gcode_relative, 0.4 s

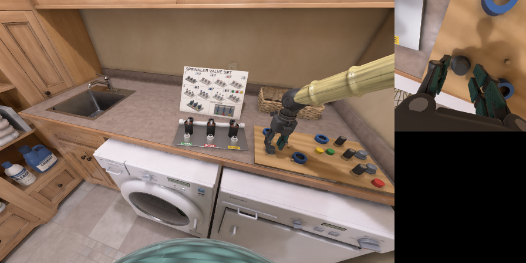R 654 -309 69, -1 0 -100, -1 -100 0, 47. Base. Camera 134 8 558, 76 7 -65, 10 -100 0

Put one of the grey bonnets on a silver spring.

G91 G1 X1.0 Y-0.6 Z-22.8
